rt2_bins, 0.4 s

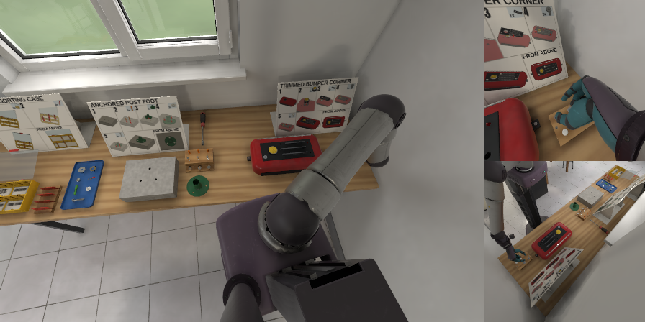R 375 -515 104, 45 30 -84, 54 -84 -1, 16, tips 15 25 124, 15 69 125, 6 44 74, -10 40 66, -22 39 59. Base. Camera 3 132 956, 45 -13 -88, -28 -96 0

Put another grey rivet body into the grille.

0 125 110 88 128 127 126 213 128 128 128 128 128 128 128 128 128 128 128 128 128 128 128 128 128 128
